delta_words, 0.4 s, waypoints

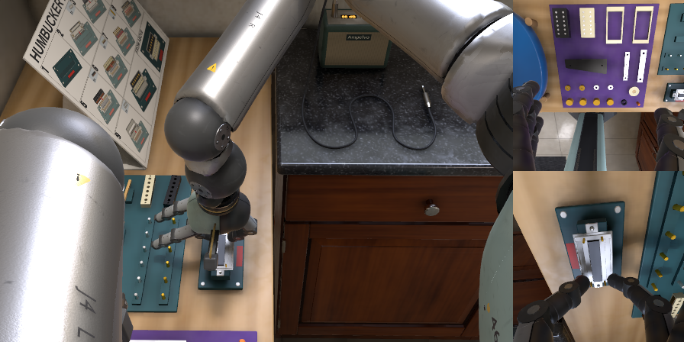R -62 729 504, -4 97 24, -100 -4 1, 20, tips 0 -19 145, 23 101 130, 0 18 147, -23 101 130. L -156 513 194, 0 100 0, 10 0 100, 126, tips 0 76 145, 23 -74 147, 0 -74 147, -23 -74 147. Base. Camera 769, 0 75 66, 100 0 0

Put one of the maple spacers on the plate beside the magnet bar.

R up 11 open 1t500500500i500501499m500500499r500501499 L right 0 tipaway 0 B500500500
